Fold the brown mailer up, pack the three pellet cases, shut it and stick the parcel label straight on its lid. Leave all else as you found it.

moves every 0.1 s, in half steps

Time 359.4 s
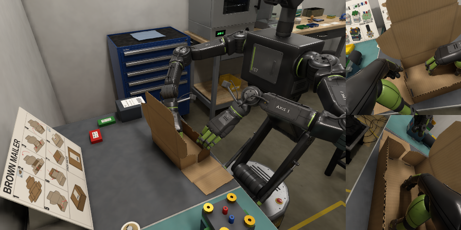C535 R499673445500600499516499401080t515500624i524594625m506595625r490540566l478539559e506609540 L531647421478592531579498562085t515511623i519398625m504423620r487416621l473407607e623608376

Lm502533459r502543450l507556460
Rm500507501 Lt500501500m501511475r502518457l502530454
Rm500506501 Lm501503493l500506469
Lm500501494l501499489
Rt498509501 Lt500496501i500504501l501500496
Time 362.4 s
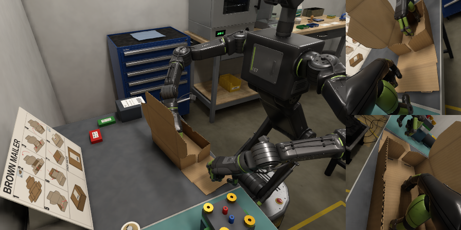C535 R499673444500600499516499401076t516500624i523590626m506592625r490541558l479540553e506609540 L538668385494600505586508449025t516481606i517426608m506456574r490460566l479461560e634610375

Rt500505501m500500501r500501500l500500501 L502552498498502500500
Rt500504501r500500502 L498542502
Ri500502500r500500503l501499503 L500530502
Rt500503500m500501500r500500504l501499503 L500514502
Rr500500503
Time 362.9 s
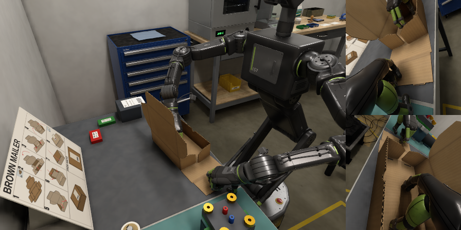C535 R499673444500600500516500401076t515500624i523590626m506592625r490541561l479540555e506609540 L539678384493600504585508448025t516480606i517425607m506456574r490460566l479461560e632614376

Rt500502500r500499503l500500502
Ri500502500
Rl500500502
Rm500501501r500500501 L497504507t501501501
Rt500501501 L494504509
L493502514
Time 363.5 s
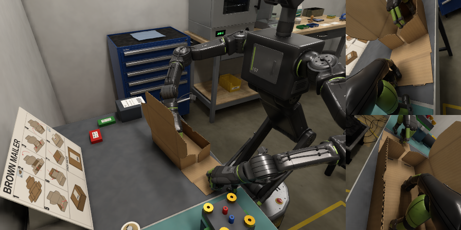C535 R499673444500600499516499401076t515500624i523591626m506592625r490540564l479540558e506609540 L538678385493600504585508448025t516481606i517425607m506456574r490460566l479461560e632614376

Rr500500501 L493502514
Rt500502500 L493502514
Rt500504500m500501501 L493502514
Rt500505501i500499500r500500499l500500499
Rt500504501r499501498 Lt501499500
